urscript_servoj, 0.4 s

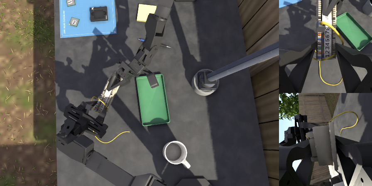R joints 67 25 105 -139 32 58, 360 48 952, 68 69 -24, -17 -17 -97, 26. L joints 30 29 78 44 81 80, 400 112 948, -39 -57 -72, -86 51 5, 38. Camera 258 243 1836, 0 -20 -98, -100 0 0
servoj([1.1670, 0.4364, 1.8366, -2.4181, 0.5636, 1.0193]) # right
rq_move(153) # right
servoj([0.5220, 0.5017, 1.3647, 0.7767, 1.4082, 1.3883]) # left
rq_move(110) # left

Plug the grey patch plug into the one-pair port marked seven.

servoj([1.1722, 0.4364, 1.8365, -2.4036, 0.5615, 1.0062]) # right
rq_move(193) # right
servoj([0.5225, 0.5016, 1.3650, 0.7763, 1.4063, 1.3859]) # left
rq_move(15) # left
